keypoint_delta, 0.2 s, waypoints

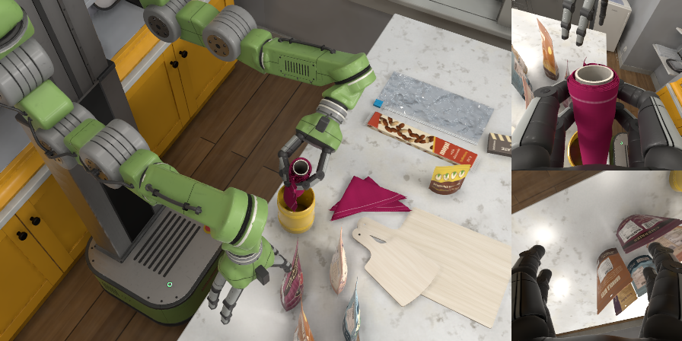R -70 995 414, 0 100 0, 77 0 64, 126, tips 18 -74 147, 18 74 147, -18 74 147, -18 -74 147. L 12 979 621, -51 43 -74, -86 -21 47, 0, tips 18 7 143, 18 -8 142, -18 -8 143, -18 8 142. Camera 1215, -5 83 56, 100 6 0

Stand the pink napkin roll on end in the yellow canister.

R500500500 L501515492500491496500490495t500474483i500536475m500538472r500464475
